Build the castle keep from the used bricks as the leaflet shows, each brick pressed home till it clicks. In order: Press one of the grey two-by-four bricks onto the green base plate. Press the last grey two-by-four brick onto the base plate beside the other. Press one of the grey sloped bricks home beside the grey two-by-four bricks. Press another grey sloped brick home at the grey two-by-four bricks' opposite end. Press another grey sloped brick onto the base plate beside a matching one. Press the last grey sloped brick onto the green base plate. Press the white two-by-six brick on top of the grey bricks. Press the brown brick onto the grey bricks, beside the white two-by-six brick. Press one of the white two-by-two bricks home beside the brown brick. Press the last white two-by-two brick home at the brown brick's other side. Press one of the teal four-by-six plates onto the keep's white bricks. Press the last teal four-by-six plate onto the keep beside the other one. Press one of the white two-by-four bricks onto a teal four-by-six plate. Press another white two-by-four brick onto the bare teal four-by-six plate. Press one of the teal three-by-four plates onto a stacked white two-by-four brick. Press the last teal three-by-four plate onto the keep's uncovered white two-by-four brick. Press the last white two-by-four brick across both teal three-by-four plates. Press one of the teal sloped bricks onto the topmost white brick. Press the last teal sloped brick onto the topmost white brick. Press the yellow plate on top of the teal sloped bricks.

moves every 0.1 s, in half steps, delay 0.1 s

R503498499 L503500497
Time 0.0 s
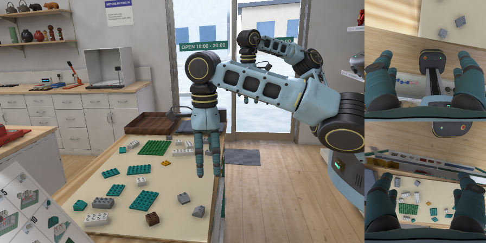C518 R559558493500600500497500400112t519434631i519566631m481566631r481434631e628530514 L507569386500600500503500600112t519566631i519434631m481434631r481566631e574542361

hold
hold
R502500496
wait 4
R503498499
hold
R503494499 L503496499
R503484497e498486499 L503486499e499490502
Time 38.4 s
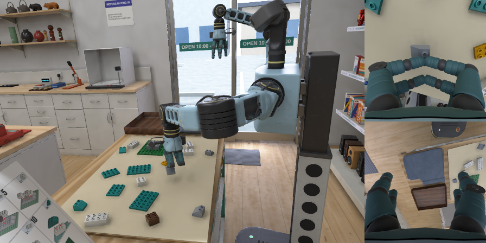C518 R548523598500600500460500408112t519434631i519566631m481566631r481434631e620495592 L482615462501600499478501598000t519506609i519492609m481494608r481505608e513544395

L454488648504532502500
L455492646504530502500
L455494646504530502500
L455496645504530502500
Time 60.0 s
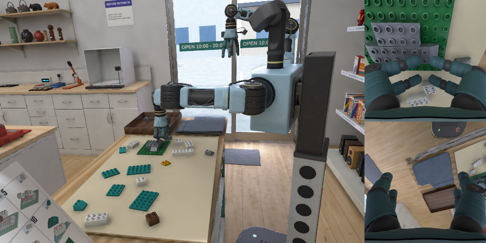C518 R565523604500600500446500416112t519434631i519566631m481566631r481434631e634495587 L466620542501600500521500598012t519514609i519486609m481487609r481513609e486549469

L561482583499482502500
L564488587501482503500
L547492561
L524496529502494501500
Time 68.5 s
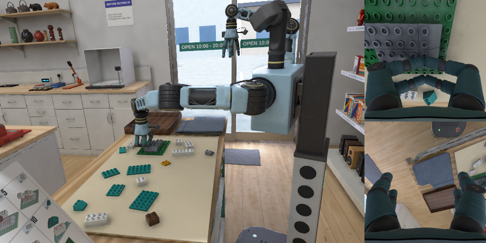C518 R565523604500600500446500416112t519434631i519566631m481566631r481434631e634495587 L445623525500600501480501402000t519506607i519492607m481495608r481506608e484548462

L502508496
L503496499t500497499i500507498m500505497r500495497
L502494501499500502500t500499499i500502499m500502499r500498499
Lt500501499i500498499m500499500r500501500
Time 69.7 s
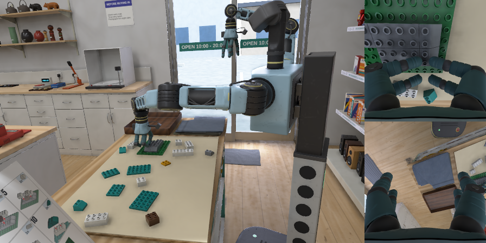C518 R565523604500600500446500416112t519434631i519566631m481566631r481434631e634496587 L445621525500600500480500402010t519513608i519487608m481487609r481513609e484547462

L501490498
hold
hold
hold
L523490493500504500500e498484490
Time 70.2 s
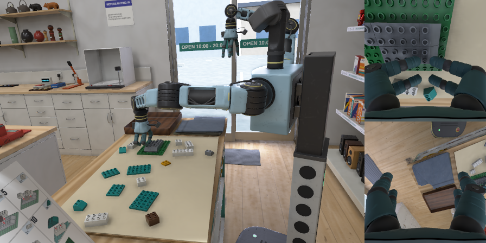C518 R565523604500600500446500416112t519434631i519566631m481566631r481434631e634496587 L445620525500600500480500402012t519514609i519486609m481486609r481514609e484547462

L548482487500508500500
L581480478500512500500
L608482471500516500500
L630484465501520498500
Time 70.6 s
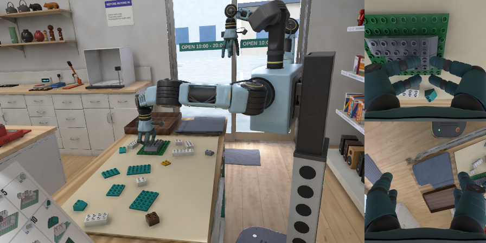C518 R565523604500600500446500416112t519434631i519566631m481566631r481434631e634495587 L451618524499600500476500403012t519514609i519486609m481486609r481514609e484543457

L645484463499524497500
L652488462499526497500
L654492461499526497500e507480461
L654498461499524497500
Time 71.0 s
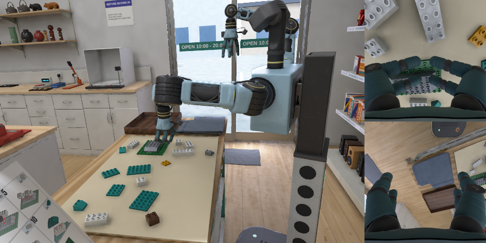C518 R565523604500600500446500416112t519434631i519566631m481566631r481434631e634495587 L475615518499600501463500407012t519514609i519486609m481486609r481514609e484538445

L650502461497524497500
L622504468497520497500
L591504476499516497500e502492505
L571504484499512497500e509456524
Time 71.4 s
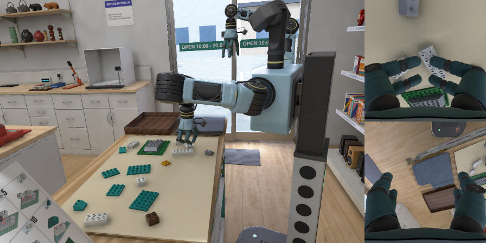C518 R565523604500600500446500416112t519434631i519566631m481566631r481434631e634495587 L500615512499600500450500413012t519514609i519486609m481486609r481514609e485535441

L568506487500512496500e541374565
L559506486499510497500e567340588
L550506483500506500500e582350590
L532504484e564408562
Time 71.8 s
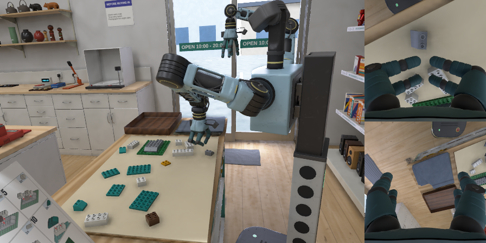C518 R564523604500600500446500416112t519434631i519566631m481566631r481434631e634495587 L513617510500600500443500418012t519514609i519486609m481486609r481514609e490519450

L516502490
hold
hold
hold
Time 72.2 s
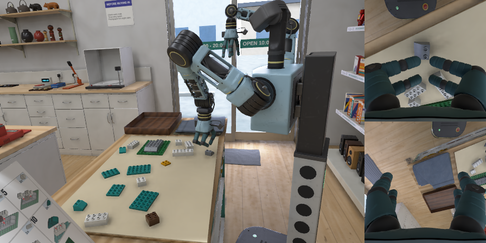C518 R565523604500600500446500416112t519434631i519566631m481566631r481434631e634495587 L517617508500600500443500418012t519514609i519486609m481486609r481514609e499507458

L501510498500502500500
L502520501500504500500e503504523
L500526500e508500535
L500526500500504500500e515494540
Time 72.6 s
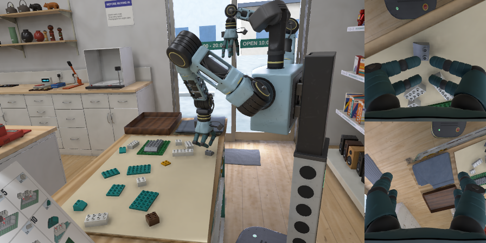C518 R565523604500600500446500416112t519434631i519566631m481566631r481434631e634495587 L517619508500600500442500419012t519514609i519486609m481486609r481514609e498508459

L500520500e513494534
L501514498e509498524
L501508498
L501504498500500500500
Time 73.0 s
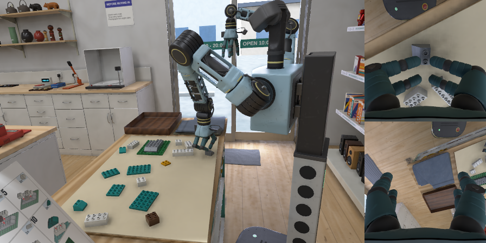C518 R565523604500600500446500416112t519434631i519566631m481566631r481434631e634495587 L516623508500600500441500420012t519514609i519486609m481486609r481514609e501507465

hold
Lt500495500i500505500m500505500r500495500
hold
Lt500495500i500505500m500505500
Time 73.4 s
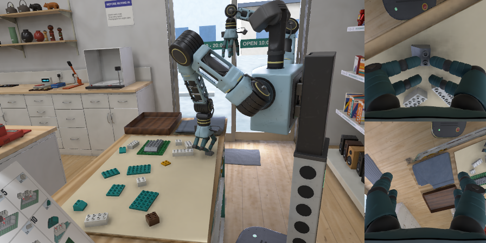C518 R565523604500600500446500416112t519434631i519566631m481566631r481434631e634495587 L516623508500600500440500420010t519513609i519486609m481487609r481513609e501507466

Lt500495500i500505500m500505500r500495500
Lt500495500i500505500m500505500r500495500
Li500505500r500495500
Lt500498498i500503498m500503498r500498498
